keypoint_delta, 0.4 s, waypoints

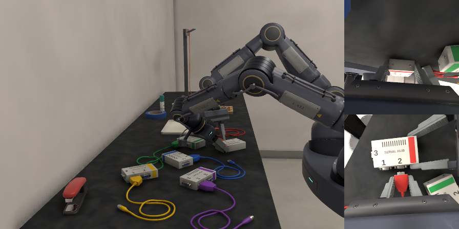R 171 407 1305, 15 94 -31, -90 0 -43, 32. L 167 407 1227, 64 71 30, -43 0 90, 59. Camera 426, -1 22 98, 100 3 0

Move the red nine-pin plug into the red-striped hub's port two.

R501501497492499495509499504 L500500500504500491496500509
